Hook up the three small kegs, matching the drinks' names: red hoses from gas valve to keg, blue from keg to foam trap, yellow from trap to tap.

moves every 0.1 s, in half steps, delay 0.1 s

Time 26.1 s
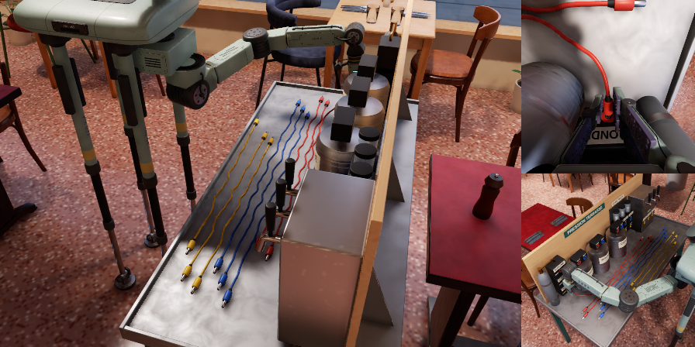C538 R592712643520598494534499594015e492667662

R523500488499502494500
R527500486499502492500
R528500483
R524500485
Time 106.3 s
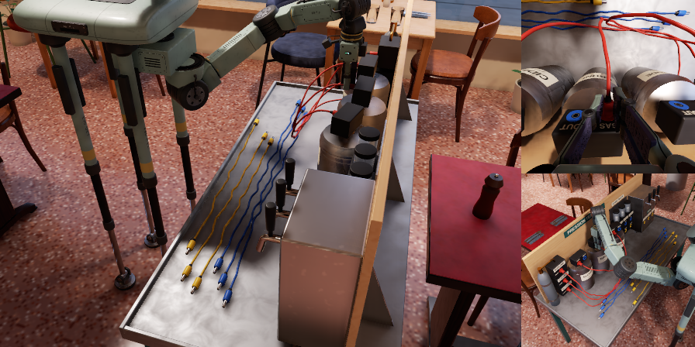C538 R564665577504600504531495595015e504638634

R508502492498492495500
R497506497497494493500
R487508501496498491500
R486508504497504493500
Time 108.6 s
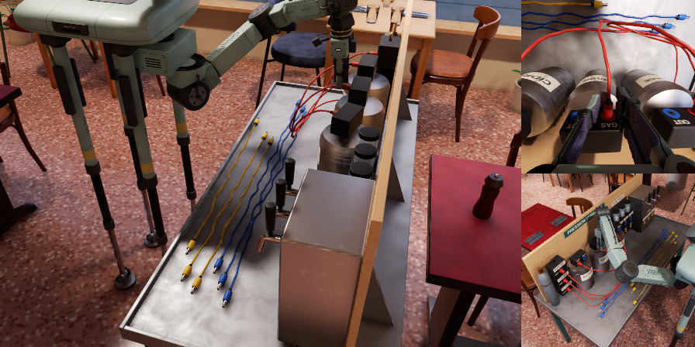C538 R557662579509600503529495595025e500638640

R428482555500480500500e441486559
R417492569500474500500e429498572
R413504582500468500500e427516578
R416514587498464501500e424528577
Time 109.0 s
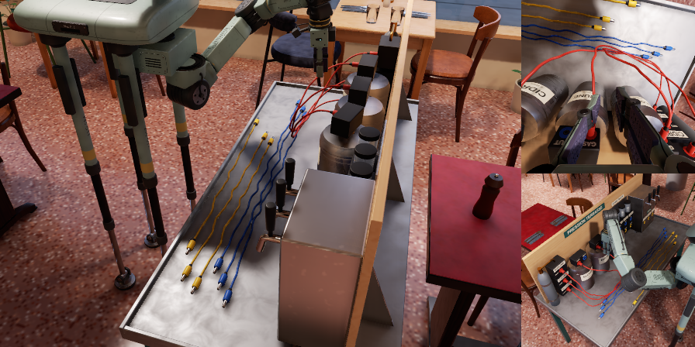C538 R541659592509599504513494599025e488635652

R428526590498460501500
R443540595499454503500
R456554600501448502500e402518556
R466562602500444500500e397514545
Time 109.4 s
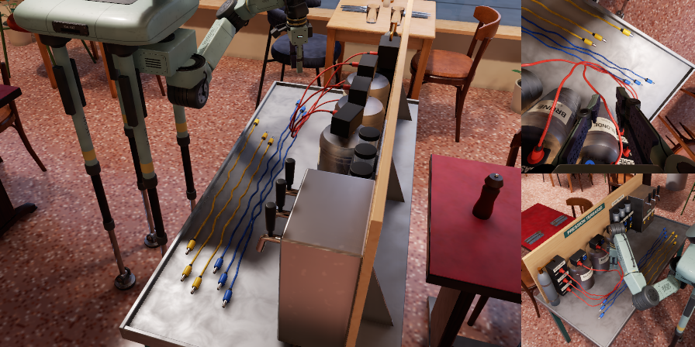C538 R526666612508599506481496598025e470642668

R469566608500442500500e402524541
R472564606500444500500e414532533
R477566602500444500500e410512520
R481566596500446500500e418498507
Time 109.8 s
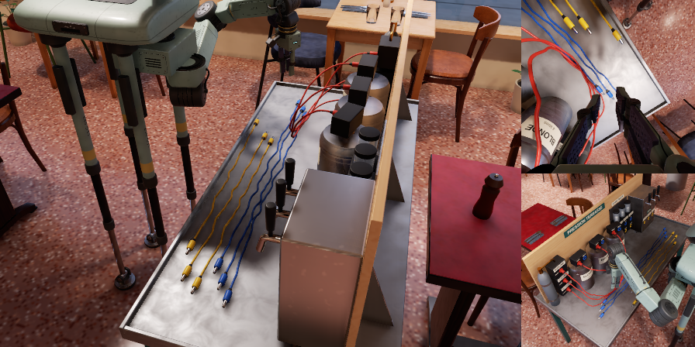C538 R520680636505600508441496581025e448647678

R495568589502448499500e446506506
R517572578501450497500e481516506
R542576562501454497500
R560578548502460499500
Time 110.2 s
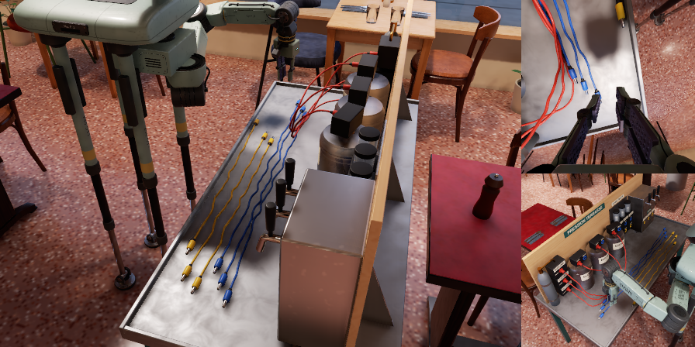C538 R521696654502600510414497552025e436649679

R561570534502468499500
R552556525503476497500
R537534514503484497500
R522518506502492499500
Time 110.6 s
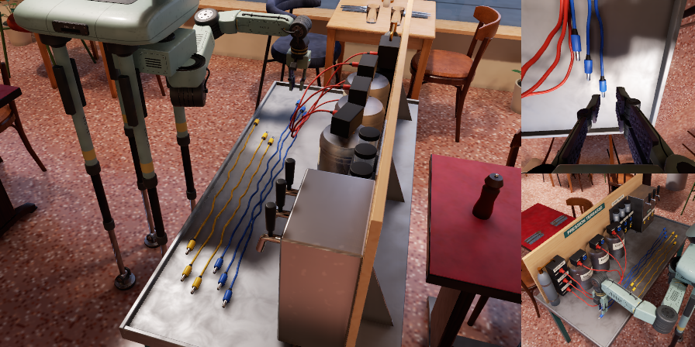C538 R532710662500599511405497531025e445655681

R512506501
hold
hold
hold
hold
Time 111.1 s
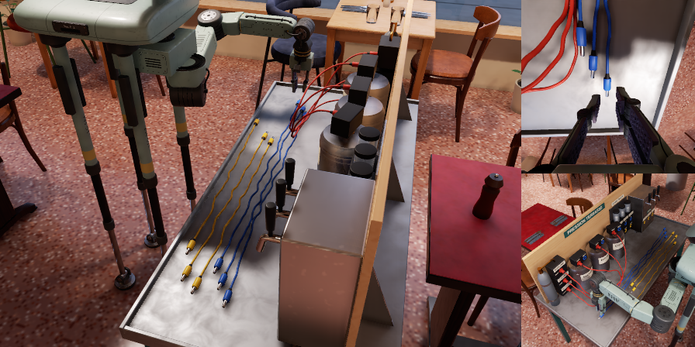C538 R534712662500599512404496529025e448656681

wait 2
R498510495
R497522488e496502502
R494542481e497510503
R493556479498502501500e501524506
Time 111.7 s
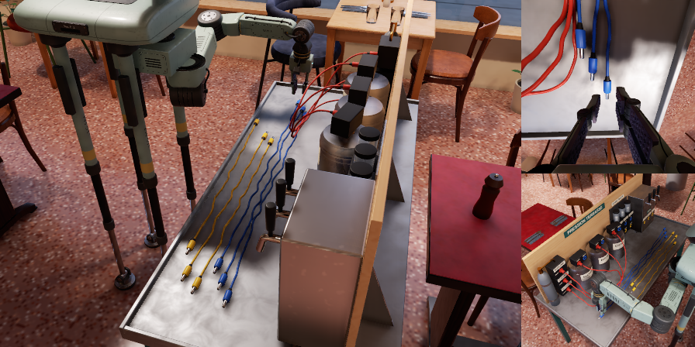C538 R534714661500599511404496529025e448656681

R495558485e499526507
R499546494
R499530498
R499516498
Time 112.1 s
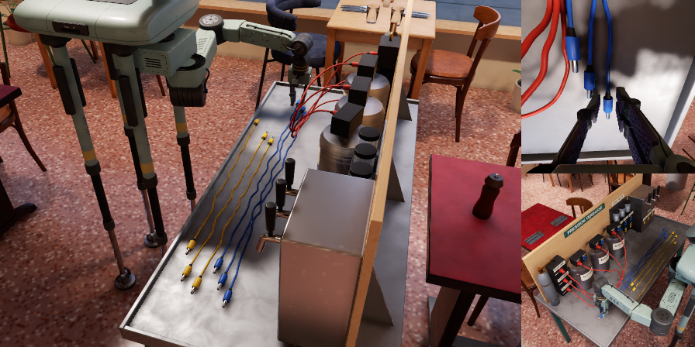C538 R533726658499599511405496530025e448661682

hold
hold
R500502500500500500475
hold
